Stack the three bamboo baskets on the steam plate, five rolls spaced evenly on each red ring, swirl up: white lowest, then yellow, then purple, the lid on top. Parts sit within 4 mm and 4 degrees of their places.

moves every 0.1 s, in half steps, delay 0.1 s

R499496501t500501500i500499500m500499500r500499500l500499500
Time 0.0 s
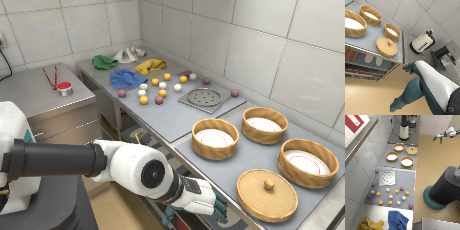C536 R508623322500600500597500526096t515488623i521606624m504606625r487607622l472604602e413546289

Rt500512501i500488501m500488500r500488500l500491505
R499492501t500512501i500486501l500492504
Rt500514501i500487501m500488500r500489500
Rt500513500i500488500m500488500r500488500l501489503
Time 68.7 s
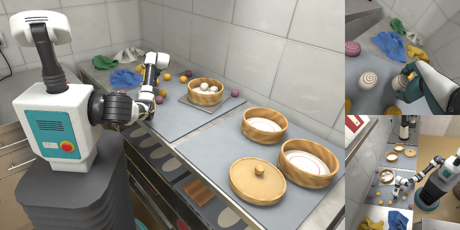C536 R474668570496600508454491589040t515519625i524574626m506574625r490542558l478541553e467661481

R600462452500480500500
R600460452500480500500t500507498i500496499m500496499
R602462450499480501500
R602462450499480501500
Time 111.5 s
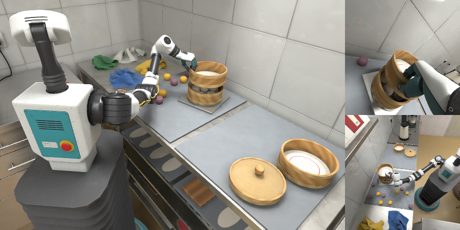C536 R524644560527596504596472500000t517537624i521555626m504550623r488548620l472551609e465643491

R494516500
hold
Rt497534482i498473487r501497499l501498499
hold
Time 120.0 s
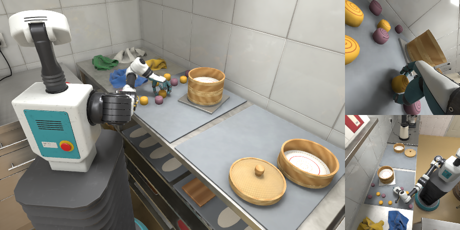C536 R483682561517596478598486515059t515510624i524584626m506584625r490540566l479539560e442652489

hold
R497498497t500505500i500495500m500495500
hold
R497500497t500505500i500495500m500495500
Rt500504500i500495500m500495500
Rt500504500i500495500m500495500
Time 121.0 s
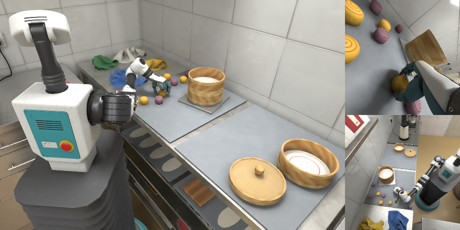C536 R483683561517596478598486515045t515516625i524575626m506576626r490540566l479539560e442652488

Rt501507499i499496499m500497499
R499488499r500500497l501500497
R499476499m500496500r500500497
R499452499m500497500l500500498
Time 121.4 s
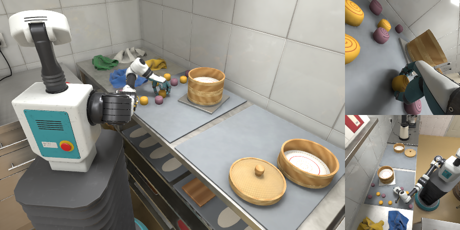C536 R483682561517596478598486516043t515517624i523575625m506575625r490540562l479539556e442652489

R497426497500498500500i500497500r500501497l500501498
R497404497
R497392497500496500500
R503394494500494500500
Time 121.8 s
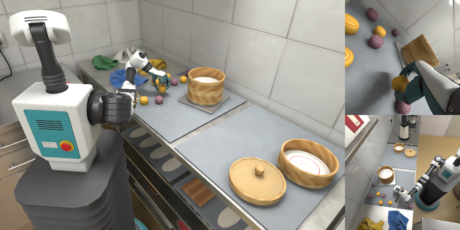C536 R483668561517596479598486517041t516518624i524574625m506574625r490541559l479540554e442647491

R512404492500494500500
R526420487500494500500
R540428484500494500500
R556436477500494500500t500506500i500496500m500497500r500501499l500501499
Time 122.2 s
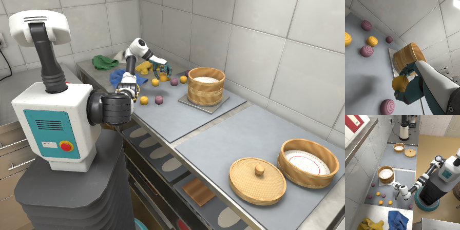C536 R486651560518596479597486521041t516518624i524574625m506574625r490541559l479540554e445642493

R569440474500494500500
R582448467501494499500
R594452463500492497500
R603462460499492499500
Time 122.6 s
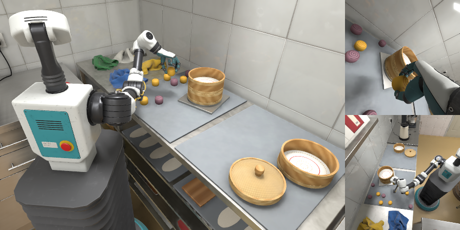C536 R501640555519596480596486525040t516519625i524573626m506574626r490542558l478541553e455641493

R609466461500492500500
R610472459501492499500
R612476458501492499500t499507499i500496500m500496499
R612482458499492499500
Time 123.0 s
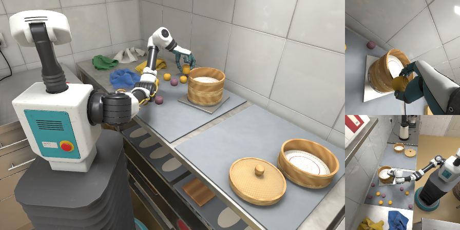C536 R523635547520596481594486530039t516519625i524573626m506573626r490542558l478541553e470642490

R610486459500492500500
R594498463501494499500
R577510468501496499500
R552520479
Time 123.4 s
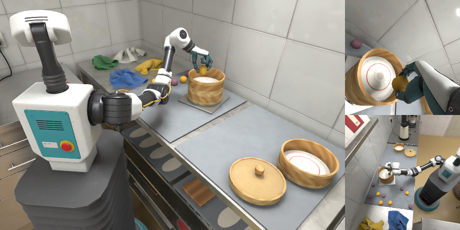C536 R543634540521596482593486535038t515519624i524572626m506573626r490542558l478541553e484642485

R527526488500498500500t501507499i499497499
R507522496
R500512497
R497500497
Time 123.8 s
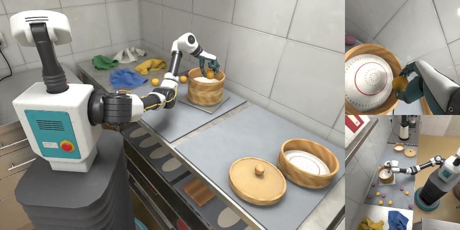C536 R549639538521596482592487536037t515520624i523572626m506572625r490542558l478541553e487645482

hold
hold
R497506497
R497522497
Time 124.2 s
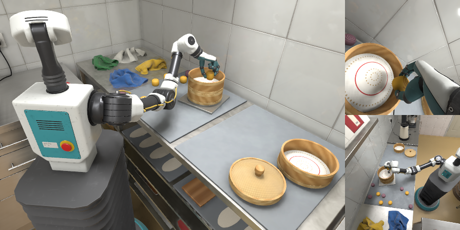C536 R549639538521596483592486536037t515520624i523572626m506572625r490542558l478541553e487645482

R497542497
R499556499
R499556499
R497546497
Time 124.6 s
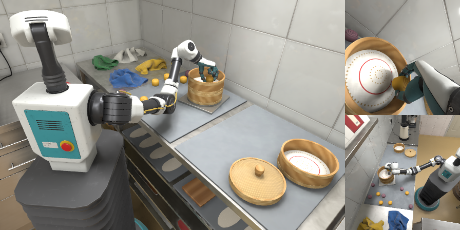C536 R549650538521596482592486536037t515520624i523572626m506572625r490542558l478541553e487652479

R497528497
R496518498
R496508498
hold
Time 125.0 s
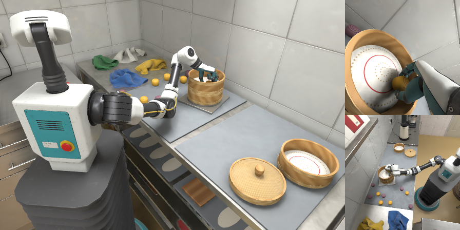C536 R549655538521596482592486536036t515520624i523572626m506572625r490542558l478541553e487655477

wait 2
R499498499t501503500i500498500m500498500
Rt500499500i500500501m500499500
R497498497t500498500i500502500m500502500
Rt500496500i500504500m500505500
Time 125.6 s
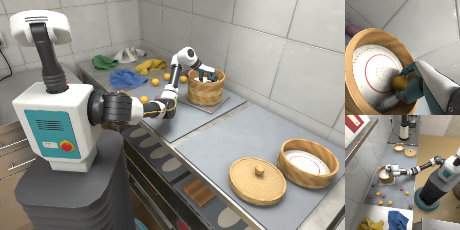C536 R549656538521596482592486536038t515519625i523572626m506572626r490542558l478541553e487655477

R497498497t500492500i500509499m500509500r500500502l500500501
R499496499t500494500r500500503
R499492499t500497500r500500504l501498503
R497484497r500500503l501498504
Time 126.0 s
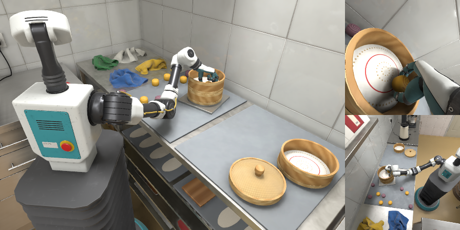C536 R549656538521596482592486536053t515512625i523580625m506581626r490542561l478541554e487655477

R497472497l500500503
R497456497r500500502l500500503
R497436497500498500500r500500502
R496420498500496500500
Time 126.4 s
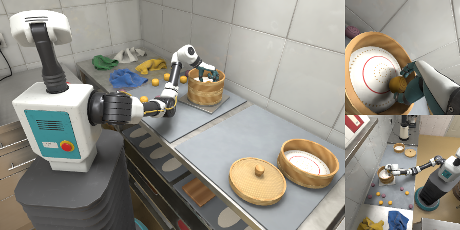C536 R549650538521596483592486536054t515512625i523581625m506581626r490541564l478540558e487651479

R490420501501492501500r500499501
R483432508501490501500r500499501l500499501
R468450519503486503500
R452466531503484503500
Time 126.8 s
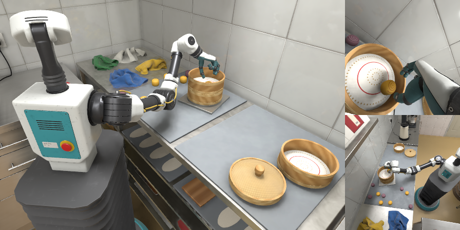C536 R547637539521596484590487541054t515512625i523581625m506581626r490541565l478539559e486643483

R434484543504478504500
R421496553503476506500
R413510560503472506500
R408518565504472507500
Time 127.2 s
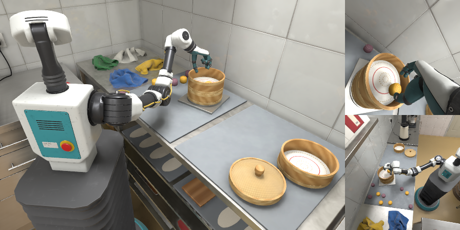C536 R537634547520597489585489551054t515512625i523581625m506581626r490540566l478539560e480642487

R405526568504470507500
R406528567504470507500
R406530567504468507500
R406532567504470507500
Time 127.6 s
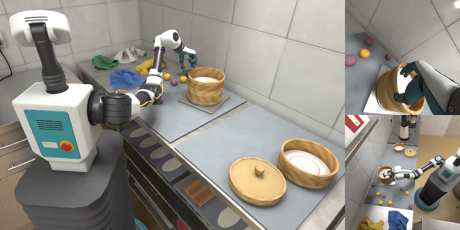C536 R517640562517598495572491569054t515512625i523581625m506581626r490540566l478539560e467644490

R403532567506470506500
R403532567507470507500
R408530565505470509500
R409532564504470507500
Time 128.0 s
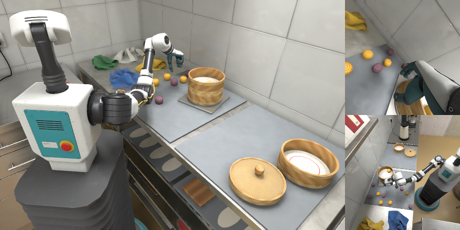C536 R501646575513599500559492580054t515512625i523581625m506581626r490540566l478539560e460644492

R409536564504470507500
R411544563506470506500
R418548559507470507500
R428554552506474506500
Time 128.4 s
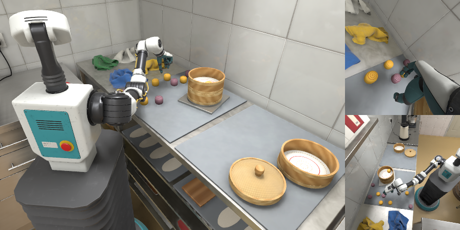C536 R481655589508600505540492591054t515512625i523581625m506581626r490540566l478539560e451641494

R444556539503478506500
R457558530504484504500
R474554516503490503500
R486548505501494501500
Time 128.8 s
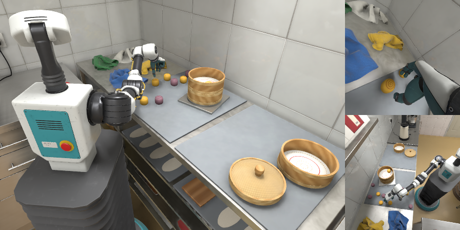C536 R471667598503600508527491596054t515512625i523581625m506581626r490540566l478539560e449640494

R494528500
hold
R500498497
hold
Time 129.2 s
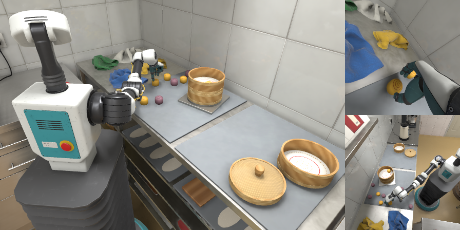C536 R470673598502600508525491596054t515512625i523581625m506581626r490540566l478539560e449641494

hold
hold
R499508499t500497500i500503500m500502500
R499522499
R499534496m500502500
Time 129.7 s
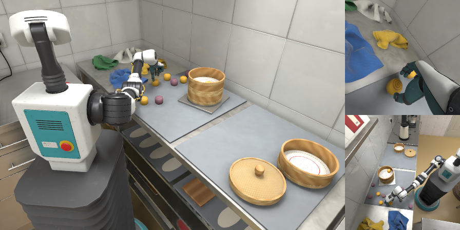C536 R470674598502600508525491596056t515511625i523583625m506582626r490540566l478539560e449642493

R499536496
R497530497
R499520499
R497510497
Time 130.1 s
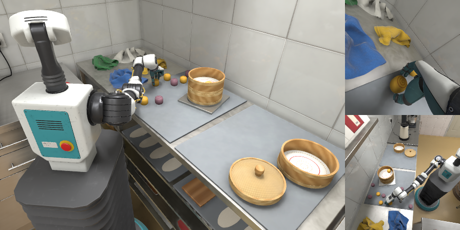C536 R470681598503600508525491596059t515510625i523584625m506584626r490540566l478539560e449644493

hold
hold
hold
R497498497t500505500i500495500m500495500
hold
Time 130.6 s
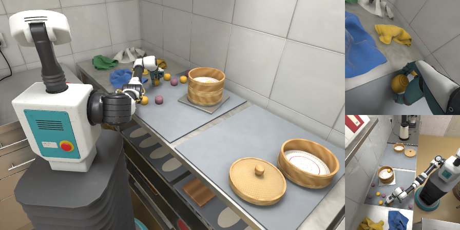C536 R470682598503600508525491596059t515510625i523584625m506583626r490540566l478539560e449644493

Rt500505500i500495500m500495500
R497498497t500504500i500495500m500494500
Rt500504500i500495500m500494500
Rt500504500i500495500m500494500
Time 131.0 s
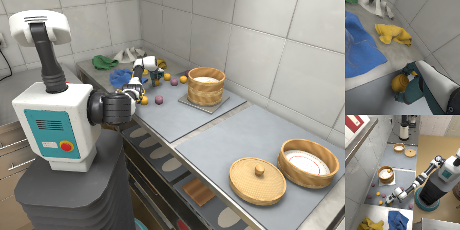C536 R470683598502600508525491596047t515515625i523578625m506577626r490540566l478539560e449644492

Rt500499500i500495500m500499500
Rt500501499i501500500m500499499
Rt500506499i500499500m500497499r500500499l501501499
R497494497t500508499m500496499r500500497l501500497
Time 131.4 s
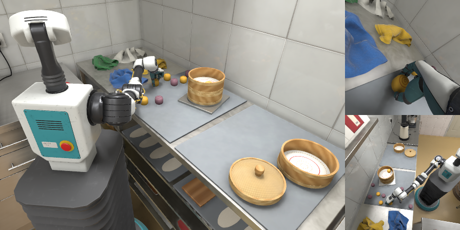C536 R470683598502600508525491596044t515515625i524574625m506574626r490540566l478539560e449644492

R497482497i499497499l501500497
R499468496m500496499r500500497
R502448496r500500497l500500497
R507440490m500496499
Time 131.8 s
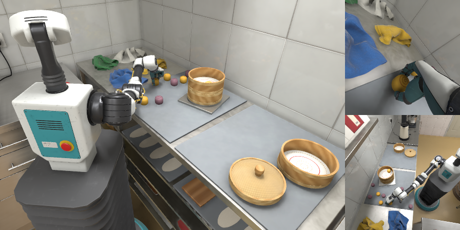C536 R470679598502600508525491596041t515517624i523573625m506573625r490540562l479539557e449643493

R525432477500494500500i500498500r500501498l500501498
R542432460500488500500
R562430444500480500500
R573430434500476500500t500506499i500498500r499501498l500501499
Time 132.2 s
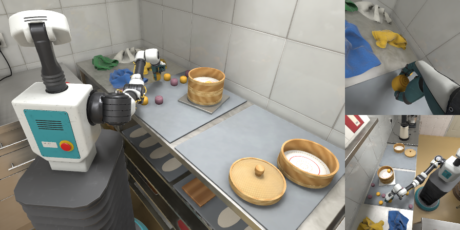C536 R476667593502600509521491597040t515518624i523573625m506573625r490541560l479540554e454647491

R580430430500472500500
R580434430500470500500
R581434429500470500500
R583434427500470500500
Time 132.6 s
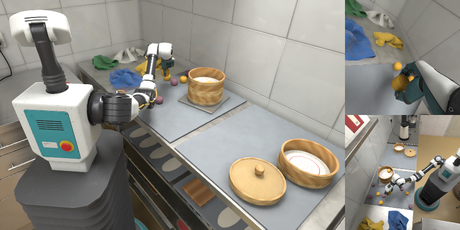C536 R492655580501600509502491600039t515519624i523573625m506572625r490542558l478541553e470649487

R583434427499470501500
R581436429499472501500
R583436427499472501500
R583438427500472500500
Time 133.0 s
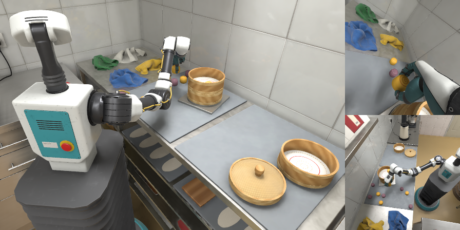C536 R508643567499600509483491598038t515519624i523573625m506572625r490542558l478541553e488644482

R583442427500472500500
R581450429500472500500
R575464434500476500500t500505500i500497500m500496500
R562482444500480500500
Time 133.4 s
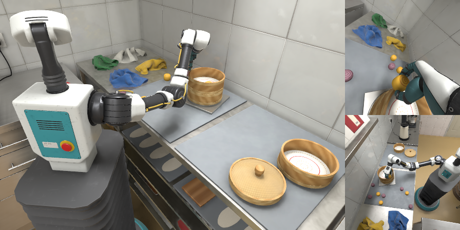C536 R522634555498600509467491594038t515519624i523572625m506572625r490542558l478541553e500637476

R545504457499486501500
R531522468499490501500t500506500m500496499
R518532481500494500500
R507532490
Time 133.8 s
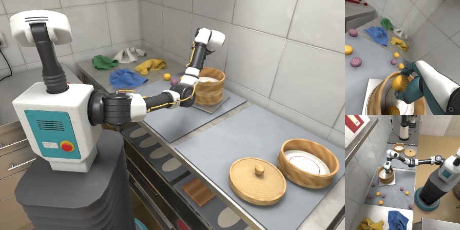C536 R533635545496600508456491590037t515519625i524571625m506571626r490542558l478541553e509635469

R499520496
R497506497500500500500
hold
hold
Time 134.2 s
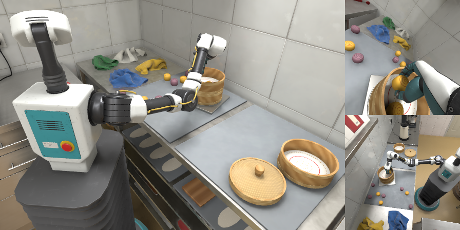C536 R534639545496600508456491589036t515520625i524571625m506571626r490542558l478541553e509637467

hold
R497508500
R499522501
R499544501
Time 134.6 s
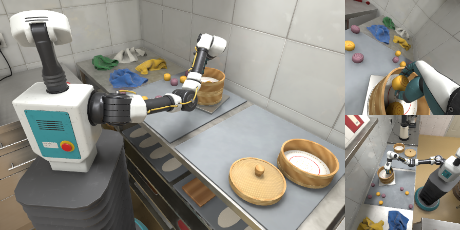C536 R534641545496600508456491589036t515520625i524571625m506571626r490542558l478541553e509638467

R499556501t500507499i500496500m500495499
R497556500
R499546499
R497532497
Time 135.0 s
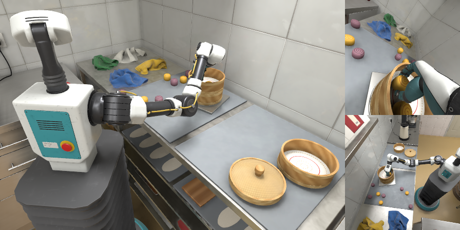C536 R534652546496600508455491589035t515520625i524570626m507570626r490542558l478541553e510643463

R497520497
R497508497
R497500497
hold
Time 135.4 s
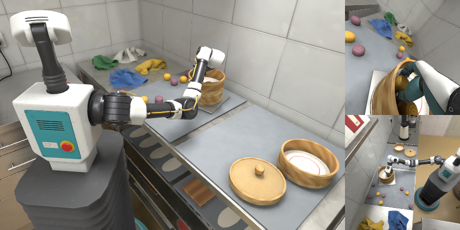C536 R534656546496600508455491589035t515520625i524570626m507570626r490542558l478541553e510645462

hold
R497480497t500506499i500498499m499497499
R497462497t500502500i500499500m500499500
R496436498t500499500i500501500m500501500
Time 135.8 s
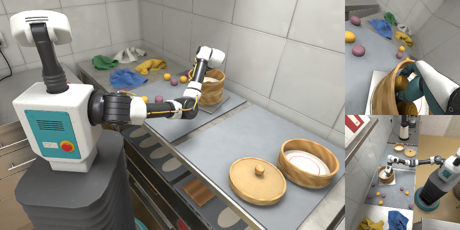C536 R534654546496600508456491589035t515520625i524570626m506570626r490542558l478541553e510645462

R494422500t500496500i500503500m500503500
R492418500500498497500t500495500i500505500m500505500
R484428501502498496500t500488500i500514500m500513500r500500502l500500502
R469450499502496493500t500492500i500511500r500500504
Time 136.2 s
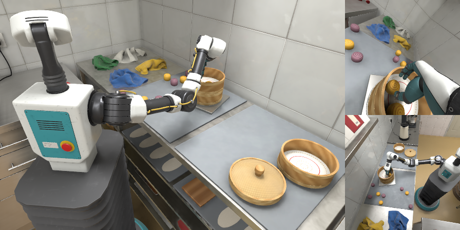C536 R533639546497600508455491589048t515514625i524577626m506577626r490542559l478541553e508636469

R452468499t500496499m500507499l501498503
R429490498502496493500r500500503l501498503
R412506500503496492500r500500502l501499503
R394524501502496490500r500500502
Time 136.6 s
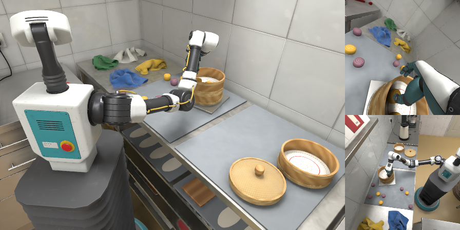C536 R522636547502599510452492587059t515510624i524584626m506584625r490541563l479539557e505641469

R387536503500496489500r500500502l500500502
R384544502500494489500
R387548503502494490500r500499501
R390548500502494490500r500499501
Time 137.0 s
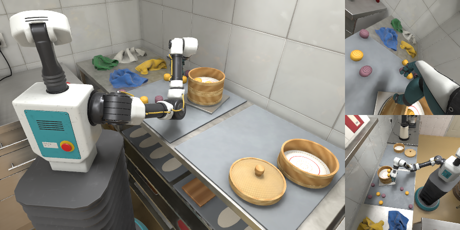C536 R500645548509599511449495586059t515510624i524584626m506584625r490541565l478539559e494655471

R390550497502494490500
R388550496502492490500
R388552493503492492500
R393554486506490494500
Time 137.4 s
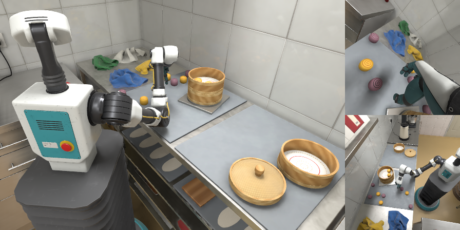C536 R479655547515598513445497583059t515510624i524584626m506584625r490541566l478539559e474668473

R397556476507490496500
R409556465513488502500
R419556461514488506500
R444548467513492507500
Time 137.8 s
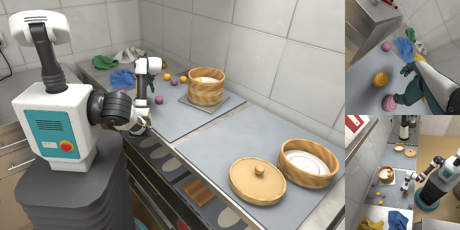C536 R461667542513597522439491579059t515510624i524584626m506584625r490541566l478539559e456680465

R464540479508496506500
R483524491506498503500
R493510496
hold
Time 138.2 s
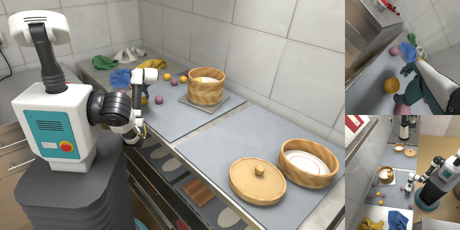C536 R457673540510596526438486577059t515510624i524584626m506584625r490541566l478539559e452685459

hold
hold
R497510500
R496522501
R496536501
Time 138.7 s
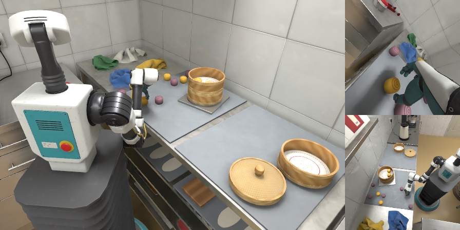C536 R457674540510596526438486577059t515510624i524584626m506584625r490541566l478539559e451686457

R497538500
R499532499
R497522497
R497510497
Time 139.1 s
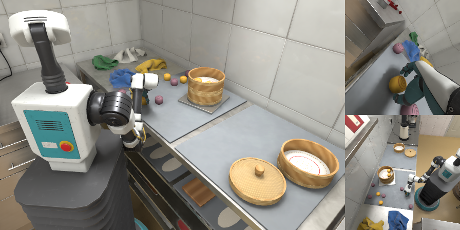C536 R457681540510596526438486577059t515510624i524584626m506584625r490541566l478539559e451688453

hold
hold
hold
R497498500t500506500i500496499m500495500
R497500500
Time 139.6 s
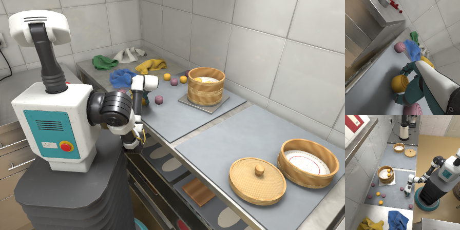C536 R457682540510596526438486577059t515510624i524584626m506584625r490541566l478539559e451688453

Ri500495500m500495500
Rt500504500i500495500m500495500
Rt500504500m500495500
Ri500495500m500495500
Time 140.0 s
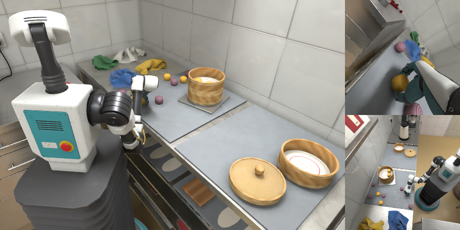C536 R457683540510596526438486577045t515516624i524577625m506576625r490541566l478539559e451688453

Rt500499500i500499500m500501500
Rt500504500m500499500
Rt500507499i499499500m500498499r500500497l501501498
R497494497
R497484497i500497500m500496500r500500497l501500497
R499466499i500496500m500496500r500500497l500500498
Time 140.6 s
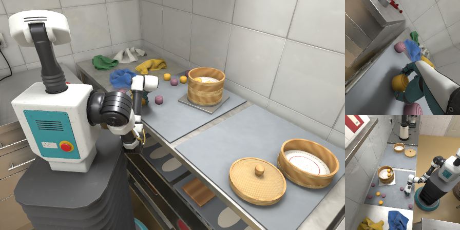C536 R456683540510596526438486577043t515518624i523576625m506576625r490541563l479540557e451688453

R497440500500502500500t500505500l500500498
R499416501m500496499r500500497l500500498
R498406504499506499500
R503408506499508499500t500506499r500501498l500501498
